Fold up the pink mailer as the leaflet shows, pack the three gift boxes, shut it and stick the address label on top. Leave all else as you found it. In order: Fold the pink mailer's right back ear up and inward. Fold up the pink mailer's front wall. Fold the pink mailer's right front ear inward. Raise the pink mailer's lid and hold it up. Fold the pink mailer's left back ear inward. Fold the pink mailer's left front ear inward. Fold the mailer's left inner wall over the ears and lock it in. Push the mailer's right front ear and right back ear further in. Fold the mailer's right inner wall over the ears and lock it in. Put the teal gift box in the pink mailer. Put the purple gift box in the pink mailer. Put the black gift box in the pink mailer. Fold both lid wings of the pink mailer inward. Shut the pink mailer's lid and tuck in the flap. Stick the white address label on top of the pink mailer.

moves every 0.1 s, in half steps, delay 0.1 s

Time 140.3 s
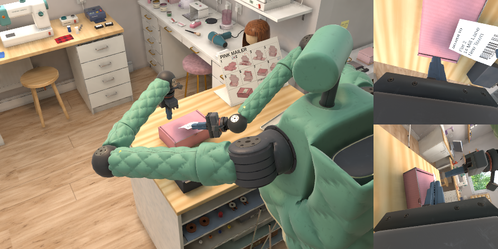C539 R495773591408527527481406528000e642699634 L468774603500600500557500418000e421730486

R498498596500498500500e534492502
R499496559
R501494520
hold
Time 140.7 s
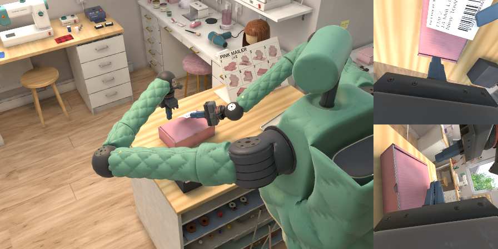C539 R494773608407527526480406528000e648697634 L468774604500600500557500418000e421730486

hold
hold
hold
R503516497 L539510523
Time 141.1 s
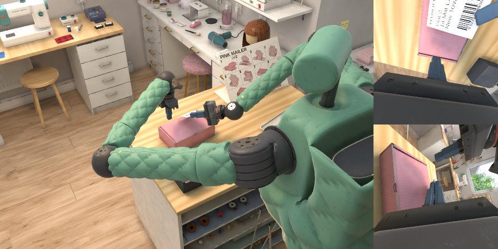C539 R494773607407527526480406528000e648697634 L468774603500600500557500418000e421730486

R504532496 L575522546e538520571
R507538496501502501500 L590526554500502500500e547522582
R508536491 L587526551e546522576
R508534486 L565534536
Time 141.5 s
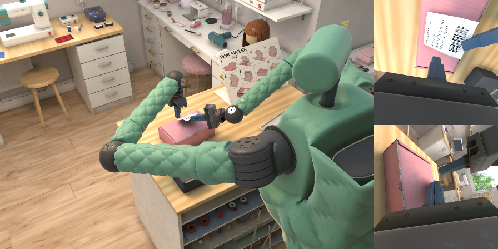C539 R495780606407527527481406528000e647704634 L482779613500600500556500417000e429735501

R508530486 L539536520
R507528487500500500500e493530496 L519538509
R505526488e494524497 L507538501
R504514493e494518497 L501538499
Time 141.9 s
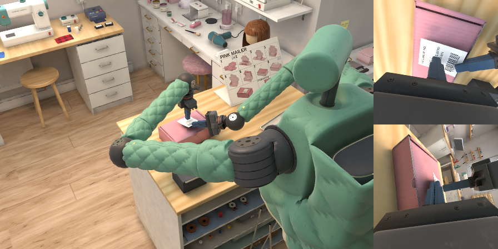C539 R496787604407527527481406528000e647710633 L490788618500600500556500417000e433739505

R503502497500500500518 L501538499
R501494499 L501522499
R501486499 L501514499
hold
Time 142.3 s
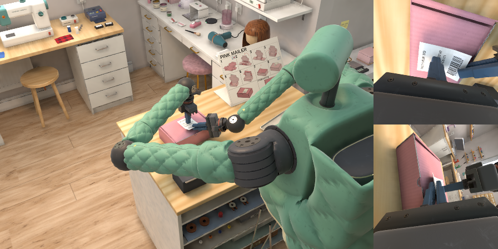C539 R496788603407527527481406528018e647710633 L490793617500600500556500417000e434741504

R503494497
R508492488
R518488478
R525486474
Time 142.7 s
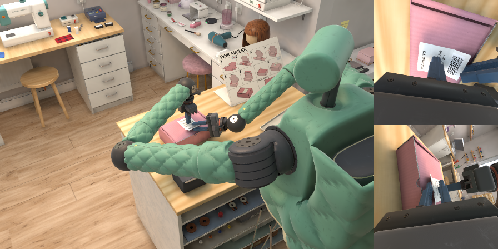C539 R498787602408527527481406528018e648709633 L490793618500600500556500417000e434741504

R532484478e518494501
R552480494e541486500
R573478513500500500540e575482499 L501508499500500500540
R579478530500500500540e589482496 L503490500500500500540
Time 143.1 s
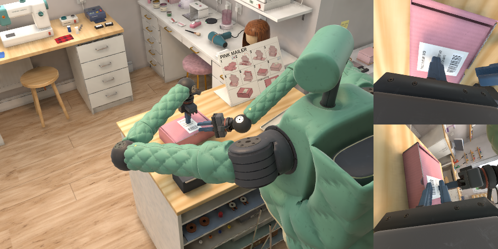C539 R507783599408527527481406528018e658706633 L490793618500600500556500417000e434741505

R575476543500500500540e592478493 L503472500500500500540
R571472547500500500521e593478488 L505470494500502500540
R569472546e589480484 L507484487500500500540
R571472547e587482480 L508494483
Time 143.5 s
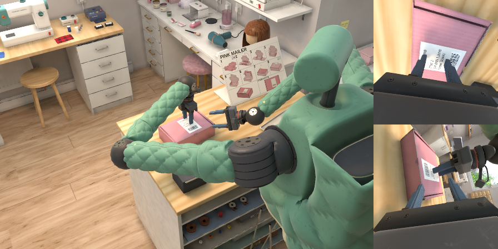C539 R523779609408527527480406528060e680700631 L490789617500600500556500417062e433739504

R567474546e584488477 L508498483
R568476547e585492473 L508504486
R562478545e577492473 L505510488
R538486527e542496484 L504522493
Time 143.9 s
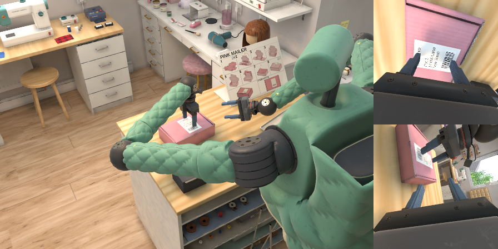C539 R538774620408527527481406528060e700697625 L492790614500600500556500417074e433740503

Re508504497 L500528494
L497520497
hold
R499498499 L497512497
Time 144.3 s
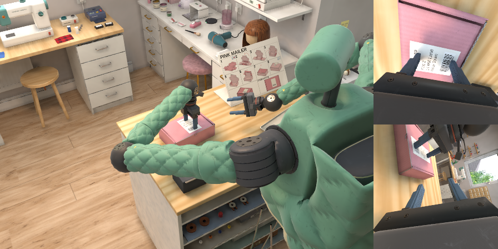C539 R542773622408527527481406528060e701697624 L493793614500600501556501417073e433741502

hold
hold
hold
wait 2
R494496497
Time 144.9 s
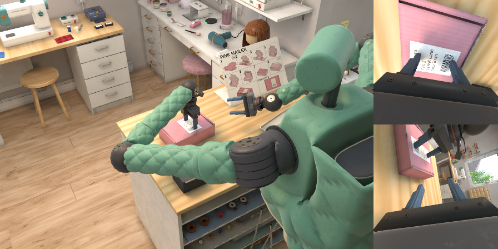C539 R542773622408527527481406528060e701697624 L493793614499600501556501417073e433741502

hold
hold
hold
L498470496
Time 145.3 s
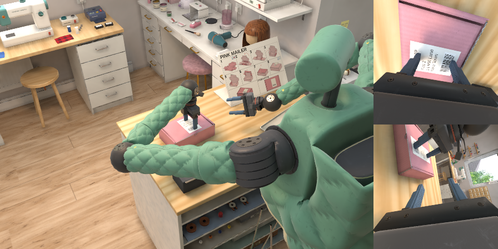C539 R541773622408527527481406528060e701697624 L493793614499600501556501417073e433741502

L497428494
L495402485
L490404466
L482422443
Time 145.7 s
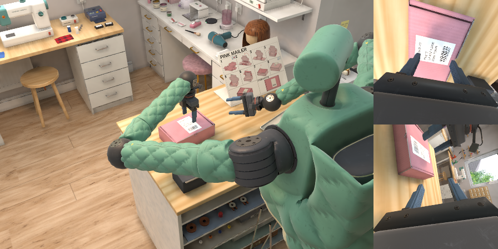C539 R541773622408527527481406528060e701697624 L491776611500600500556500417074e429735501

L472442425
L467454415e462474438
L466456413e464476433
L467458415e469480433
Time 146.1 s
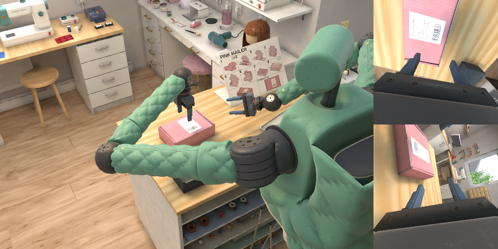C539 R541772622408527527481406528060e701697624 L485765594500600500556500417074e421729486

L469458413
L469456413
R500498497 L470460418
L480474448
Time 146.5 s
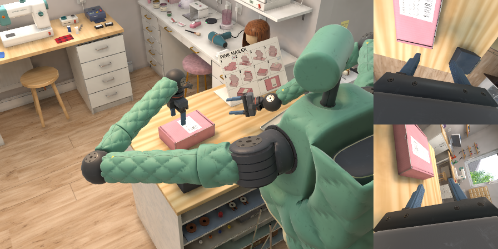C539 R541773622408527527481406528060e701697624 L478756575500600500556500417074e414723469

hold
L500498500
hold
hold
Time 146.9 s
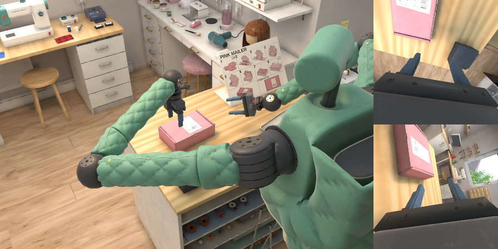C539 R541773622408527527480406528060e701697624 L477755574500600500556500417074e414723467

hold
hold
L501498496
L501498496
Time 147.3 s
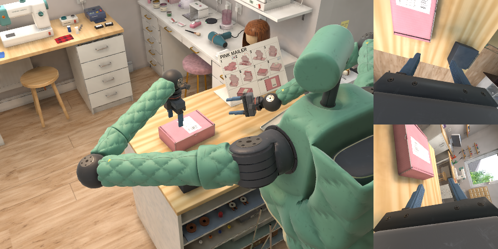C539 R541773622408527527481406528060e701697624 L477755573500600500556500417074e414723467

hold
hold
hold
hold
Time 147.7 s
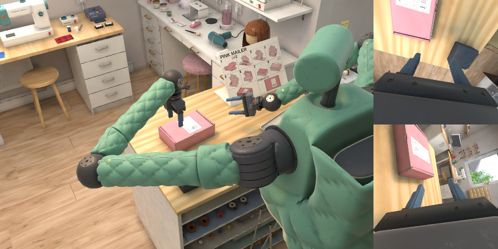C539 R541773622408527527481406528060e701697624 L477755573500600500556500417074e414723467

hold
hold
hold
hold
